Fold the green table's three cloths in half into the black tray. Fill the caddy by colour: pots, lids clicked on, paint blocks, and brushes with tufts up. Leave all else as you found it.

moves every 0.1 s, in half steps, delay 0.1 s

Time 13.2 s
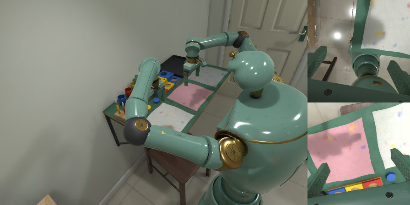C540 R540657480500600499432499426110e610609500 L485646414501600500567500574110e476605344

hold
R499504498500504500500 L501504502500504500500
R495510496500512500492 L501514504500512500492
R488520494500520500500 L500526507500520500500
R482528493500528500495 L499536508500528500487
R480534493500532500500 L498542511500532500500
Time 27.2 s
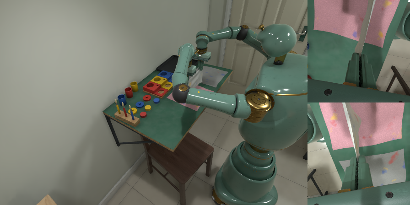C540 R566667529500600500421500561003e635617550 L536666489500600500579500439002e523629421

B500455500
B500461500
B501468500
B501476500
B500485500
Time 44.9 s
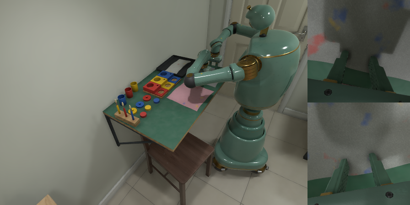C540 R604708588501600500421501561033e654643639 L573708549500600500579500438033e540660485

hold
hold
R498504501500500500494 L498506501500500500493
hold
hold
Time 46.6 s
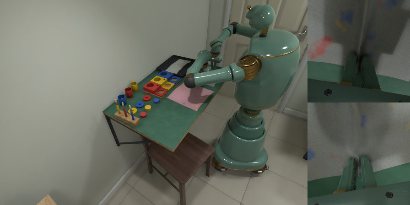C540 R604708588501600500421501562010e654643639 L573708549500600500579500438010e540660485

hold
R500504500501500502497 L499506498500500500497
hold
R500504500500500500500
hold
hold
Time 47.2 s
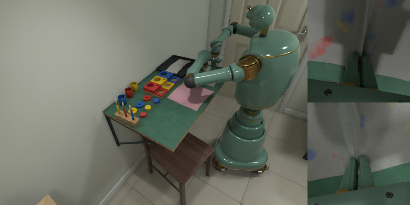C540 R603708588500600500421500562006e654643639 L573708549500600501579500438005e540660485

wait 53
R500494500 L499496498
R500482500 L499484498
R500466500500500500495 L500466500500500500495e496478505
R503456500 L502454499e495470504
R503452500 L502452499e496462508
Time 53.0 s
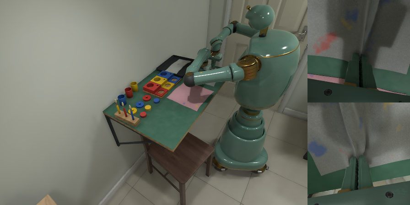C540 R603702588500600500421500561003e654639639 L573702549500600501579500438002e539656485

R502452499 L502454499e496460508
R502454499 L502454499e496464505
R502454499 L500454497e498464504
R502456499 L500454497e499464506
R501456502 L500454500
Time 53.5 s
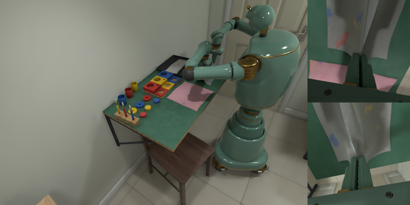C540 R603689588500600500421500562003e655631639 L573689548500600501579500438002e538645486

R498456504501500502500 L497456502
R496454505 L495454504500498503500
R490452507502500503500 L490452507501498504500
R485454514504498502500 L487454512504500505500
R481458517504498502500 L482458516504500505500
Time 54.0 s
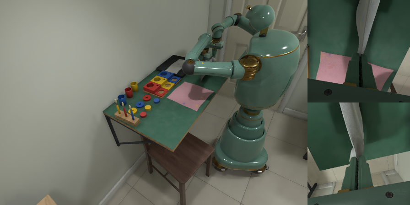C540 R602678589498600501421498561003e656625638 L571678550498600501579502439002e538637487

R479464519502500503500 L479464519
R477472520504500505500 L477470520504500505500
R474478522505500506500 L476476521505500506500
R471480525505500506500 L471480525505500506500e502502513
R468482527505500506500 L468484527505500506500
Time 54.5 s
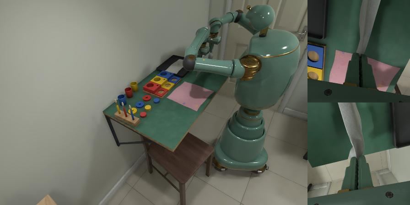C540 R595670595494600504421493561003e656619636 L565669556494600505579507439002e539631489

R466488528505500506500 L466488528505500506500
R468490527505500506500 L468492527505498506500
R474494522504500505500 L476494521504498505500
R482498516504500505500 L484496515502500503500
R492498509 L490498507
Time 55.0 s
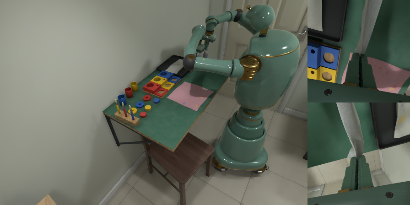C540 R587667603489599508421487560003e655617635 L556667563490599508579513440002e540632493

L497500502501500502500
hold
hold
R502500499
hold
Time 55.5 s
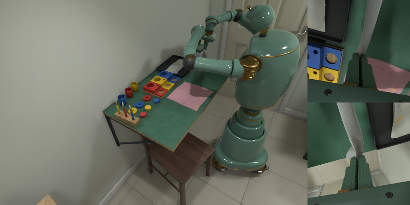C540 R586667603489599508421486560003e655617635 L556667563489599509579514440002e540632493

hold
hold
hold
hold
hold
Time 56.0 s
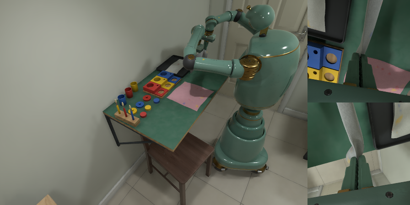C540 R586667603489599508421486560003e655617635 L556667563489599509579514440002e540632493

R490498507501500502500 L490498507502500503500
R479498516504500505500 L481498517504500505500
R466500528505500506500 L466500528505500506500
R457500536506500508500 L457500536507500510500
R452500539507500510500 L453500538507500510500
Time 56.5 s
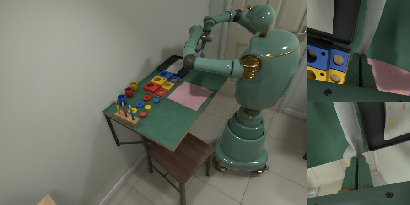C540 R579667609485598511422481560003e653618634 L549667569485598512578519440002e541634496

R453500538508500511500e484512495 L453500538507500510500e507526525
R453498538508500511500 L455498540508500511500
R453500538507500510500 L455500540508500511500
R452500536507500510500 L453500538508500511500
R452500536508500511500 L451500538508500511500
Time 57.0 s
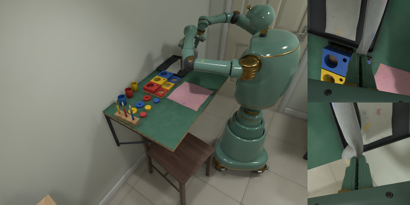C540 R567667619477596518424471558003e648620632 L536667580477596518576529442002e543640503

R452502536510500513500 L451500538510500513500
R451502538511500514500 L452502539511500514500
R449504539509500516500 L452504539511500514500
R449506536509500516500 L451506538512500516500
R451508535511500514500 L451508538512502516500
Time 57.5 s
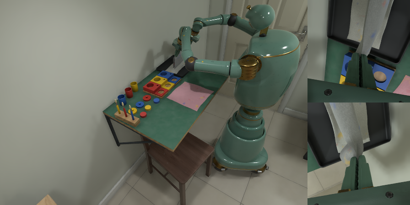C540 R555669629468591525427459555003e644622630 L524668589468592524573540445002e546644508

R451510535511500514500 L452510536511502514500
R453514534511500514500 L454512535511500514500
R456516531510500513500 L457514536511500514500
R462518529508500511500 L461518532510500513500
R465520524507500512500 L467520525508500511500
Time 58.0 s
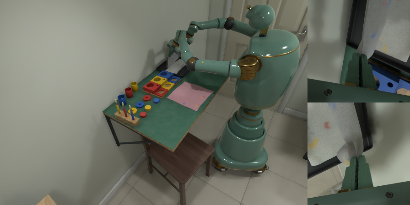C540 R541673639457584533433446551003e637629626 L511673599457584533567554449002e549648514

R473520518504500509500 L476518518509500508500
R483516511505500506500 L484514512506500505500
R494508505 L492508506502500503500
hold
R500498500
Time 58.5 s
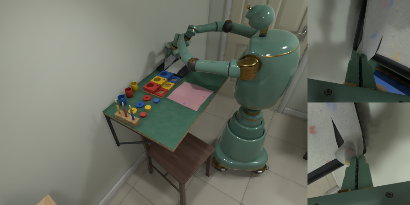C540 R537677642453581536436441549003e635633625 L506677602453581536564559451002e550650516

hold
hold
R502498499
hold
hold
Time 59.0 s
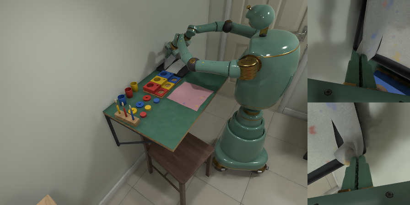C540 R537677642453581536436441549003e635633625 L507677602453581536564559451002e550650516

hold
hold
hold
hold
hold
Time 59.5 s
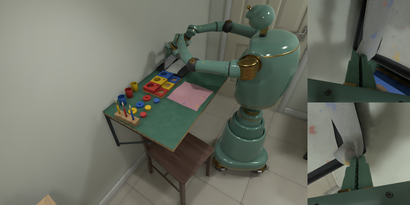C540 R537677642453581536436441549003e635633625 L507677602453581536564559451002e550650516

hold
hold
hold
hold
R505502496 L505504496
R510504493 L508510494
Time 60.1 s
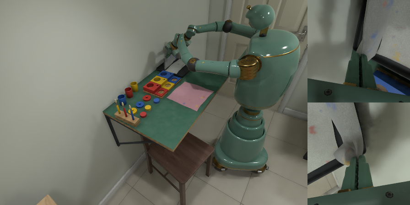C540 R537677642453581536436441549003e635633625 L507677602453581536564559451002e550650515

R513506490 L513514490
R517510487 L517516487
R520514487 L519520485
R519514488 L517520487
R517516487 L517520487501500502500
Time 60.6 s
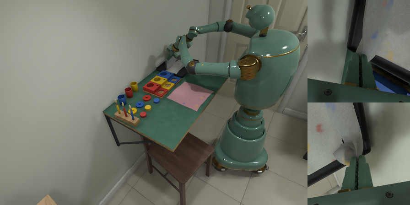C540 R541680639453581536436441549003e639633628 L510681600453581536564559451002e548655511

R517518487501500502500 L517518487
R519520485 L518518484
R519520485501500502500 L519518485
R517520487 L517518487501500502500
R517518487501500502500 L517518487
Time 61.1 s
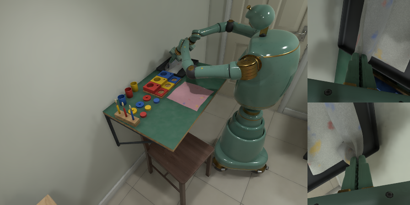C540 R545685636452580537436440548003e642635631 L515686596452580536564560451002e547659507

R519518488 L517518487501500502500
R519520488501500502500 L517518487
R517520487 L517518487501500502500
R517520487501500502500 L517520487
R519520485501500502500 L517520487501500502500
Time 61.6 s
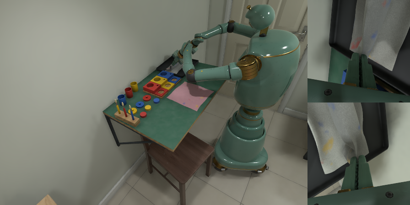C540 R550691632451579537437439548003e645638634 L520692592451579537563562452002e546664501

R517518487501500502500 L517518487
R517518487501500502500 L519518485
R517520487 L517518487501500502500
R517520487501500502500e510518507 L517518487
R517520487501500502500 L517518487
